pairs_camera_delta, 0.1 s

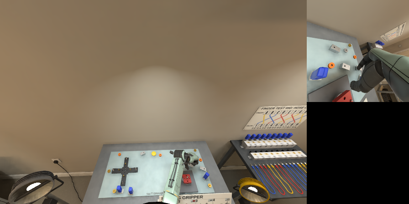R 300 513 898, 17 90 39, 78 -37 50, 29, tips 20 22 149, 20 88 150, 8 52 89, -13 48 80. Base. Camera 1069, 0 -80 -60

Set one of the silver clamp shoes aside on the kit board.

position x=+9 y=-6 z=+17 rotation rx=+0.0 ry=-6.5 rz=-5.5 grip=-1 thumb thumb_x=+0 thumb_y=+0 thumb_z=+0 index index_x=+0 index_y=-1 index_z=+0 middle middle_x=+0 middle_y=+0 middle_z=+0 ring ring_x=+0 ring_y=+0 ring_z=+0 | base forward=+0 left=+0 turn_left=+0.0
